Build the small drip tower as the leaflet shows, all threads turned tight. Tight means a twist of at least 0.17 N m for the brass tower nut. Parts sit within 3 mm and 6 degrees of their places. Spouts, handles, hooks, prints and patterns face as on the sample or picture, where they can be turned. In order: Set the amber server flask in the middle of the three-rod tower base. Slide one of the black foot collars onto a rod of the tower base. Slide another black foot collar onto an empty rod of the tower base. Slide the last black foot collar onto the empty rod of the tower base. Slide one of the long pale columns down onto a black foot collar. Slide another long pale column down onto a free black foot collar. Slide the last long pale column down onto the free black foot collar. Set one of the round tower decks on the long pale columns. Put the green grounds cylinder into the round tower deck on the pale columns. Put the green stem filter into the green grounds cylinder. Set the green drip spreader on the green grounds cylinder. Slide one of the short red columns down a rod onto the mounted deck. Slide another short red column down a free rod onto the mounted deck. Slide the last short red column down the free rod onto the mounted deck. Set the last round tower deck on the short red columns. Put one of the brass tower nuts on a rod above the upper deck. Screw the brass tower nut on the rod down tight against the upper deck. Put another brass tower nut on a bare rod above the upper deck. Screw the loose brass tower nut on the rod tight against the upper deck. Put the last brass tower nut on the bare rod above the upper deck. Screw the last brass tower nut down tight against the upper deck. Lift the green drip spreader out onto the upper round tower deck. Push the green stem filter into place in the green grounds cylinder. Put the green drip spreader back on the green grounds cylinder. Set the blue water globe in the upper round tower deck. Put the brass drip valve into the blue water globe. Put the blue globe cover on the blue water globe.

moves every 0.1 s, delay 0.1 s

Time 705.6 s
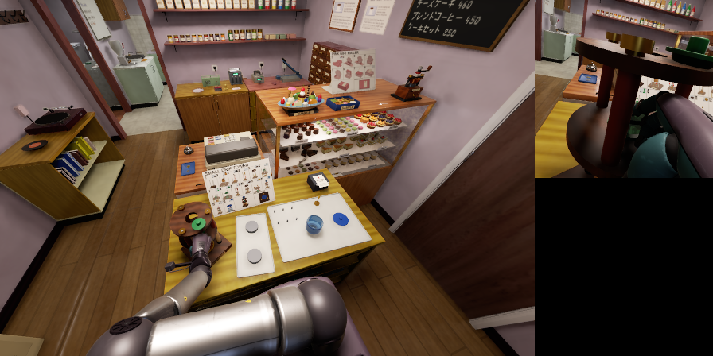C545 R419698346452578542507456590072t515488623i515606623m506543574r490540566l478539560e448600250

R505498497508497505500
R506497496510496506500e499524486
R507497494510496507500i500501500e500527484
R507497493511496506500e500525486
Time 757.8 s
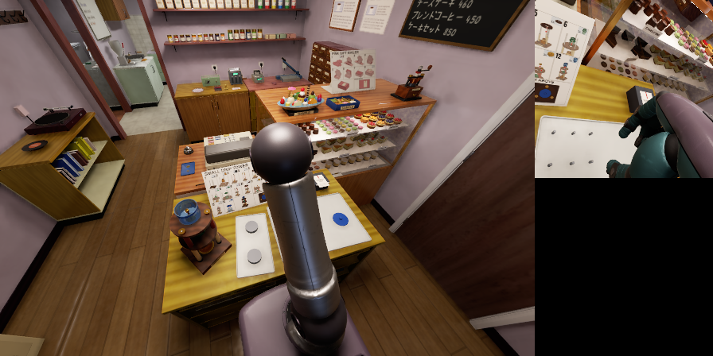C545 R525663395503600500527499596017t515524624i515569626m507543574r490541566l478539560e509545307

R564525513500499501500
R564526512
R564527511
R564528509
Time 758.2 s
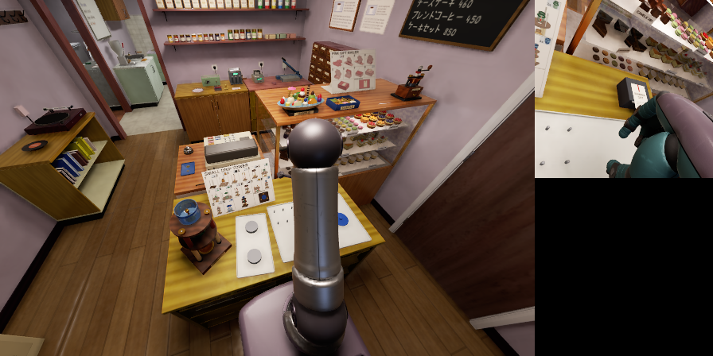C545 R546671399502600499526500597017t515524624i515569626m507543574r490541566l478539560e524549319

R563529508
R562530507
R561531506
R561532505
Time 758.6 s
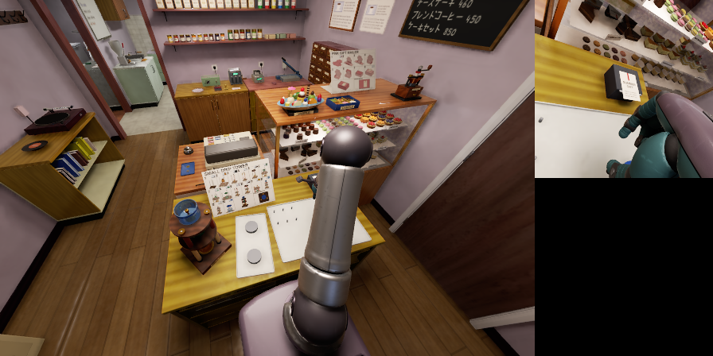C545 R567682403502600499526500597017t515524624i515569626m507543574r490541566l478539560e543557326

R560533504501500501500
R560534503
R558536502
R557538500
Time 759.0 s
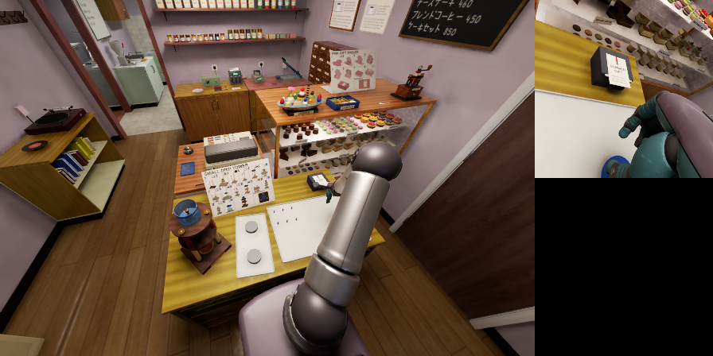C545 R590695405501600500526500597017t515524624i515569626m507543574r490541566l478539560e570571328

R554541499
R551544498
R547547498
R540549497501501501500e546563482
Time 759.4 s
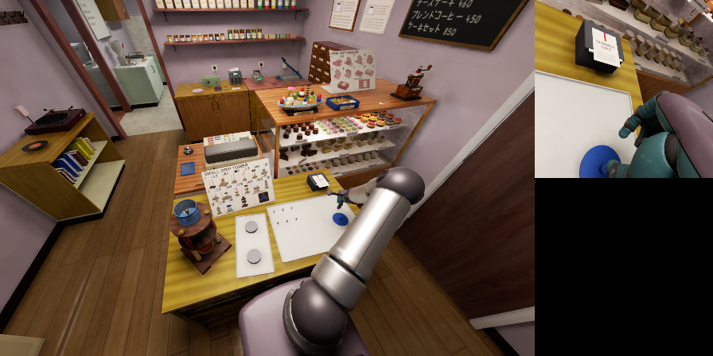C545 R605708405501600500526500597017t515524624i515569626m507543574r490541566l478539560e585584325

R532548497
R522542497
R514533498
R506520499
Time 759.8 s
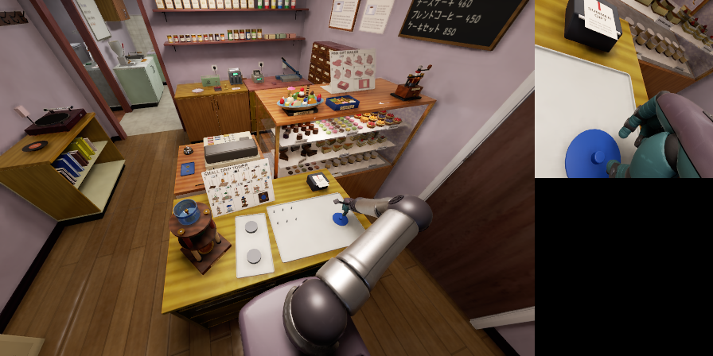C545 R616724404500600500527500596017t515524624i515569626m507543574r490541566l478539560e598604319

hold
hold
hold
hold
hold
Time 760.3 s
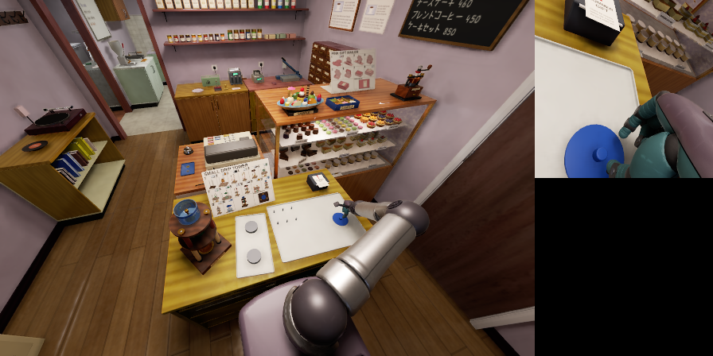C545 R617727404500600500527500596017t515524624i515569626m507543574r490541566l478539560e600610319

hold
R498499498
R497499498
hold
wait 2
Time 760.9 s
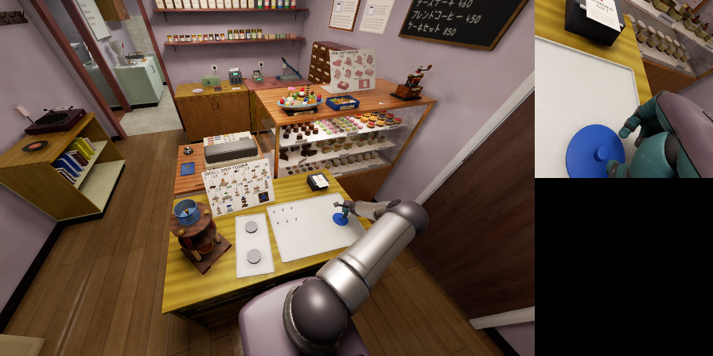C545 R617727404500600501527500596017t515524624i515569626m507543574r490541566l478539560e599609319

R499503499
R499508499
R499515499
R499519499
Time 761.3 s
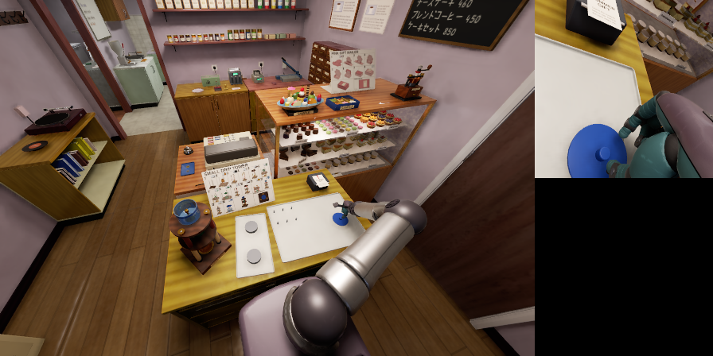C545 R617729404500600500527500596017t515524624i515569626m507543574r490541566l478539560e599610320

R499521499
R499519499
R500515499
R500510499
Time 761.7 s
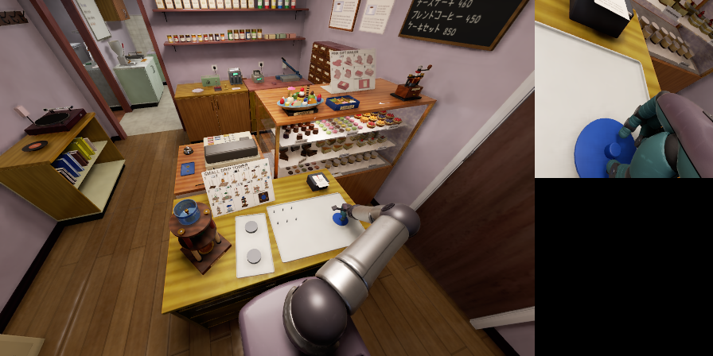C545 R616736404500600500527500596017t515524624i515569626m507543574r490541566l478539560e599616321

R500505499
hold
hold
Rt500505500i500494500
hold
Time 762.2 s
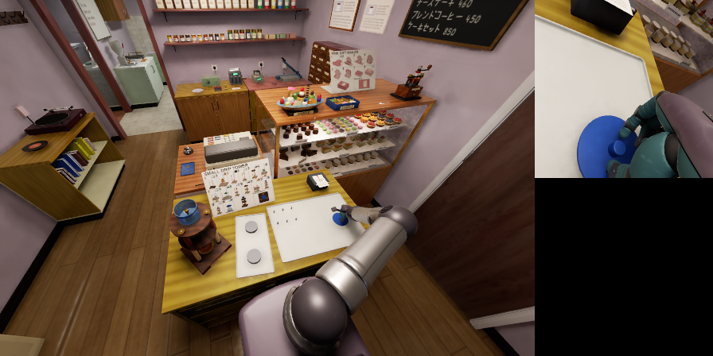C545 R617738404500600500527500596017t515524624i515569626m507543574r490541566l478539560e599619321

Ri500494499
Rt500504500i500493499
Rt500504500i500494500
Ri500496500
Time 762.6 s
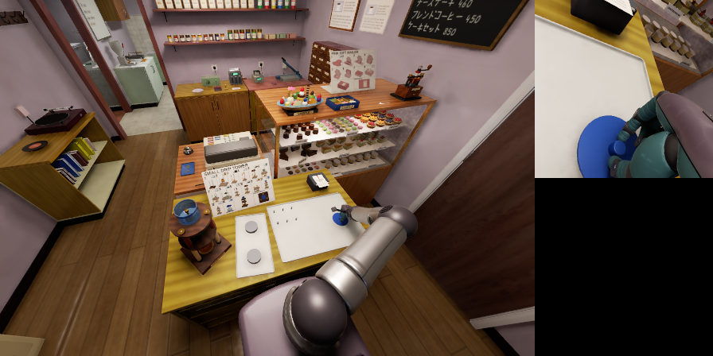C545 R617738404500600500527500596008t515529624i515562625m507543574r490541566l478539560e599619321

Rt500502499i500499499
Rt501506498i501495498m500500499r500500499l501501498
Rt501510497i501491497m500500497r500500497
Rt501511497i502490497l501500497
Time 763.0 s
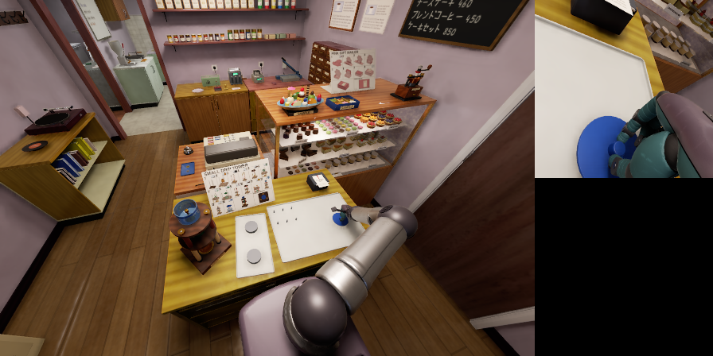C545 R617738404500600500527500596006t515531624i516560625m507543573r490541565l479539559e599619321

R499498499i502489496m500500497r500500497l501500497
R499493499t501511497m500500497r500500497
R497485499i501490497m500500497l500500498
R493473499m500500497r500500497l500500498
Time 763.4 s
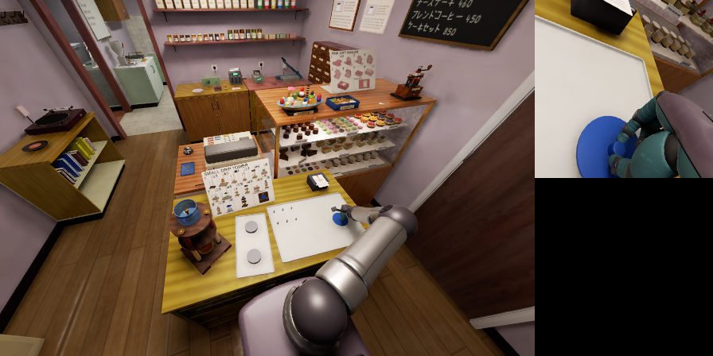C545 R617737404500600500527500596005t515531624i516559625m507544569r490540561l479539556e599618321

R487463500499499500500
R479454501m500500497r500501497l500501498
R470448502
R461447501
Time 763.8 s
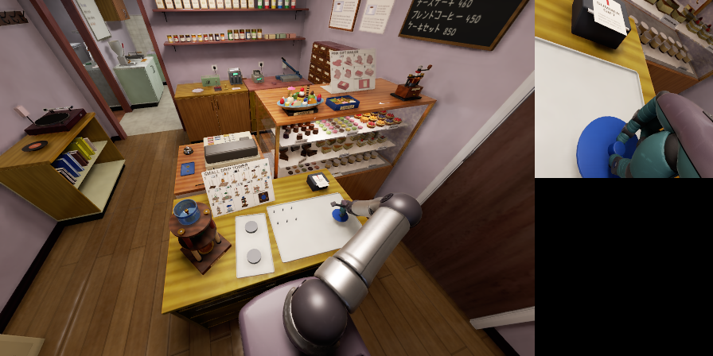C545 R611723405500600500526500597005t515531624i516559625m507544566r490541558l479540553e593602325

R454449501500499500500m500501497r500501498l500501498
R449452500
R447454500
R445456500r499501499l500501499
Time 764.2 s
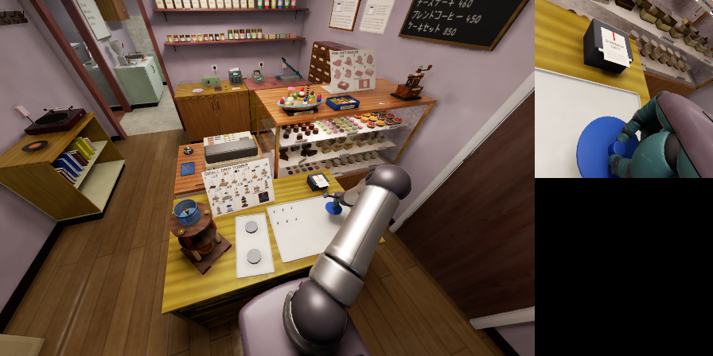C545 R597708405500600500525500597006t515531624i516559625m507545563r490542556l478541551e581586330

R444458499
R443460498
R442461497
R441461495
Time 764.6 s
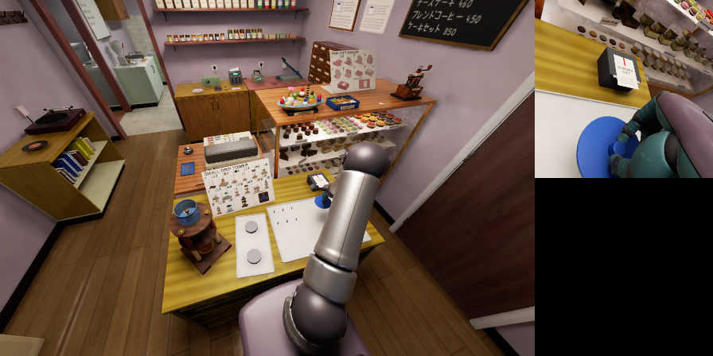C545 R576693405500600500525500597006t515531624i516559625m507545563r490543556l478542551e556567332

R441462495
R441463493
R441464493
R441464491
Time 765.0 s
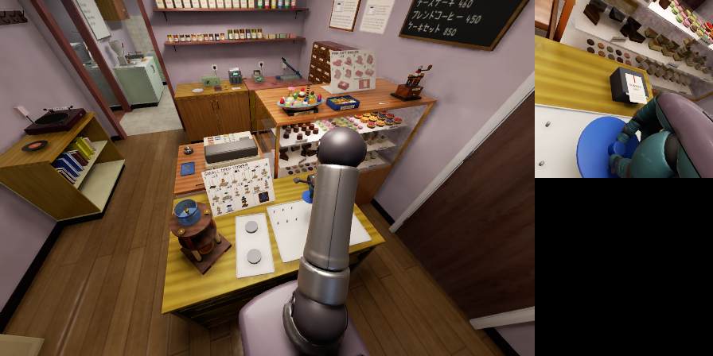C545 R559682404500600500525500597006t515531624i516559625m507545563r490543556l478542551e542559329

R441464491
R441465489
R441466489
R440466488
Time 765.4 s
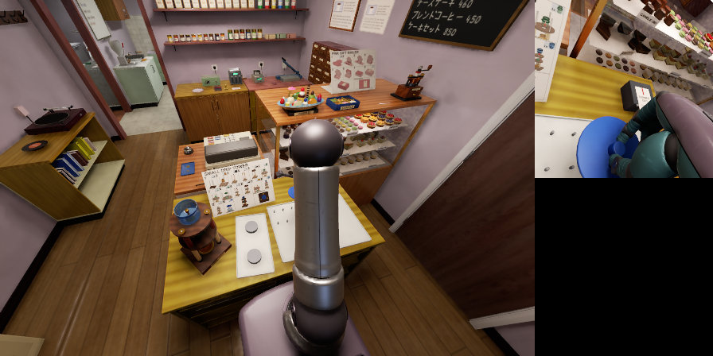C545 R539670401500600500525500597006t515531624i516559625m507545563r490543556l478542551e526551320

R440467486
R440467485e469486464
R441468483e474488464
R442469483e479489465
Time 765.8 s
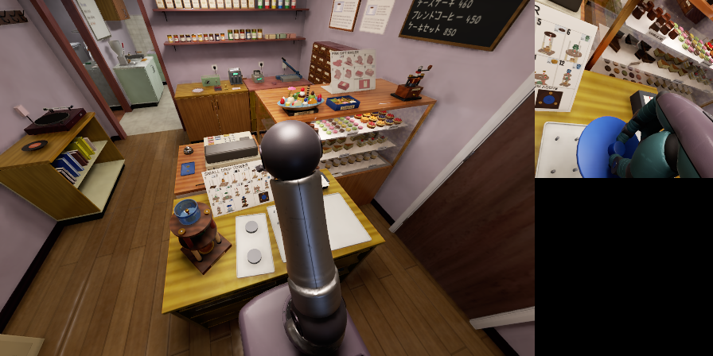C545 R519659397500600500525500597006t515531624i516559625m507545563r490543556l478542551e512545309

R442470482e482491467
R441471481e485492469
R441471480e488493471
R440472479500501500500e490495474
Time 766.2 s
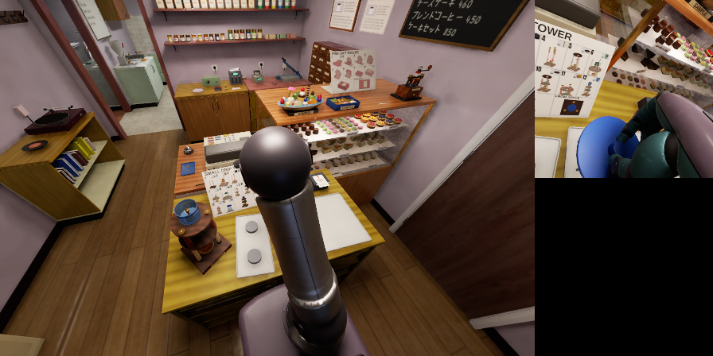C545 R499649391500600500525500597006t515531624i516559625m507545563r490543556l478542551e506542297

R441473478e491496477
R440475477
R441476476
R440478475
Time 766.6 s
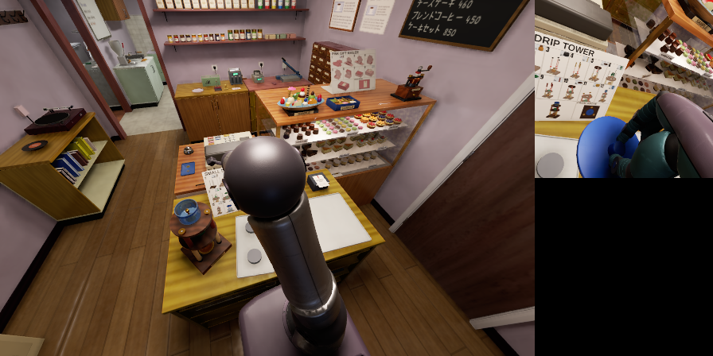C545 R475639383501600500526500597006t515531624i516559625m507545563r490543556l478542551e502540287

R440479475
R440481474
R440483474
R440487473
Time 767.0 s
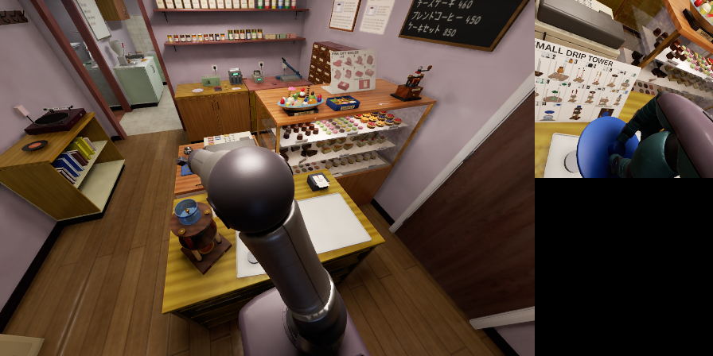C545 R455633375501600500526500597006t515531624i516559625m507545563r490543556l478542551e497541283

R439490472
R440495472
R441500472
R447508475
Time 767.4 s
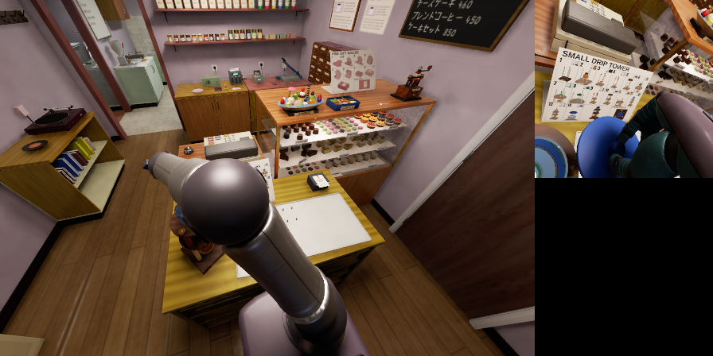C545 R436631367501600500526500597006t515531624i516559625m507545563r490543556l478542551e491543282

R455514479500500501500
R467520484
R479521489
R489519494
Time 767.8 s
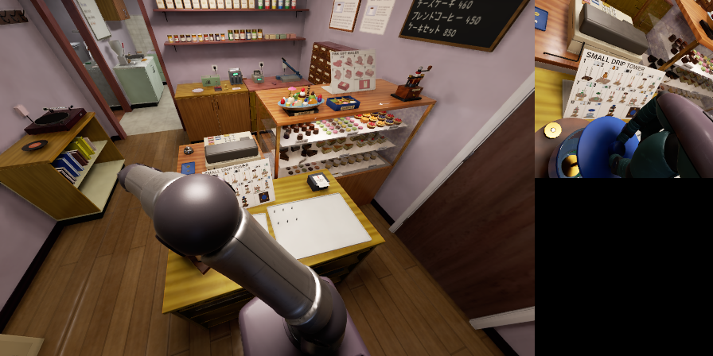C545 R421636360500600500526500597006t515531624i516559625m507545563r490543556l478542551e482549282

R496514497
hold
R502503499t503511497r500501500
hold
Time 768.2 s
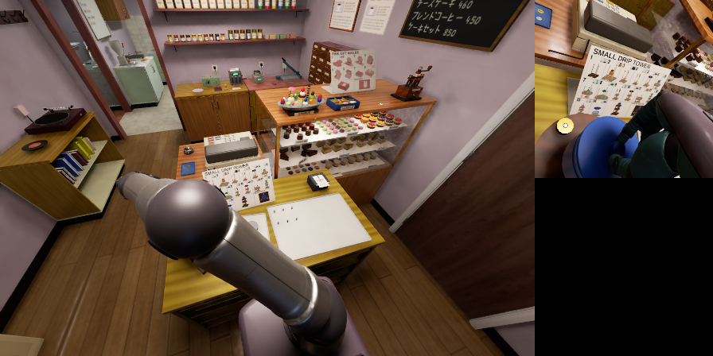C545 R419641359500600500526500597006t515531624i516559625m507545563r490543556l478542551e478552282

hold
hold
Rt501510497
hold
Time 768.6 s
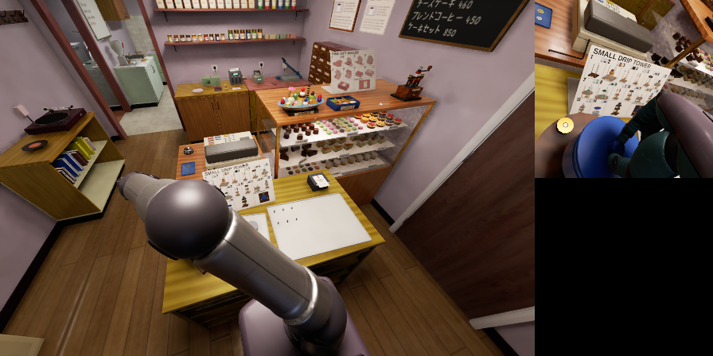C545 R419641359500600500526500597006t516531624i516559625m507545563r490543556l478542551e478552282

R503499499
R504499500
hold
hold
hold
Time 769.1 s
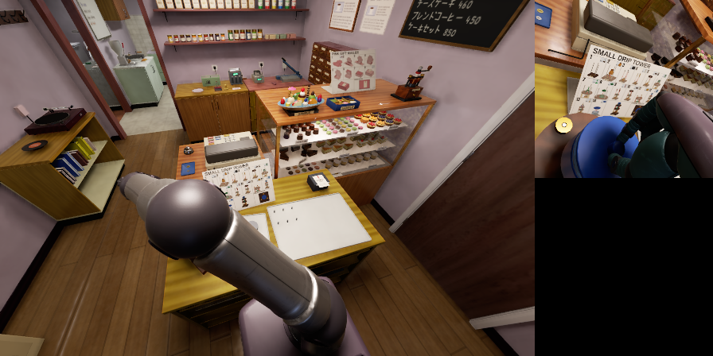C545 R420641359500600500526500597006t516531624i516559625m507545563r490543556l478542551e479551282

hold
R502500499t500510497i502489496
R502502498501501499500
R502505498502501499500
R501507498
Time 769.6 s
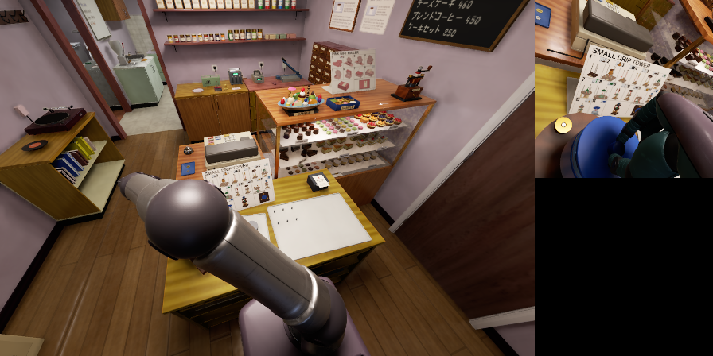C545 R420642359500600500527499596006t516531624i516559625m507545563r490543556l478542551e478551282

R501508499
R502509499501500500500
R502508499
R502506499t500508498i501492497
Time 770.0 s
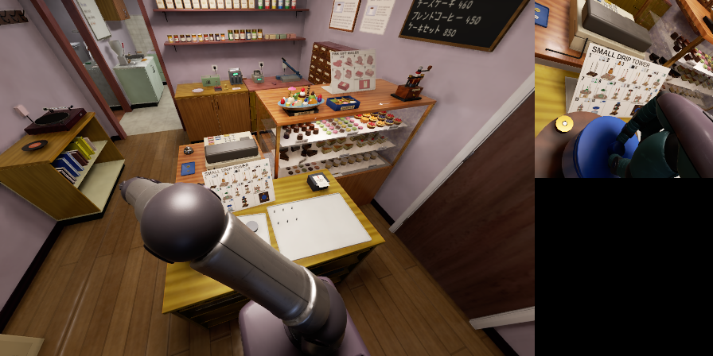C545 R420645359501600502527498596006t516531624i516559625m507545563r490543556l478542551e477553281

Rt500503499i500497499
Rt500499500i500501500
Rt500497500i500503500
Rt500495500i500505500
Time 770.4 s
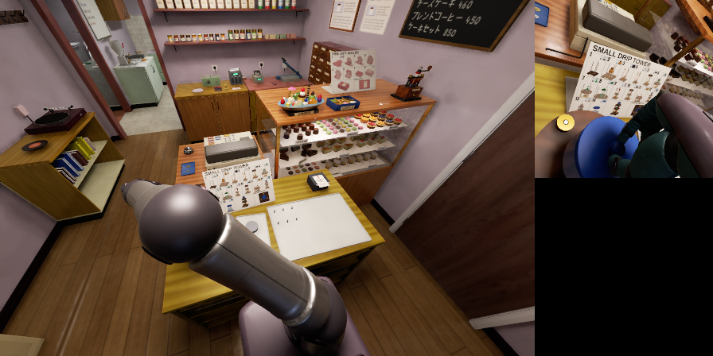C545 R420646359501600502527498596008t515530624i516561625m507545563r490543556l478542551e476553281

Rt500493500i499508500m500499505r500498503l501498504
Rt500497500m500499504r500499503l500499503
Rm499499508r500498506l501498506
Ri500501500r500499503l500499503
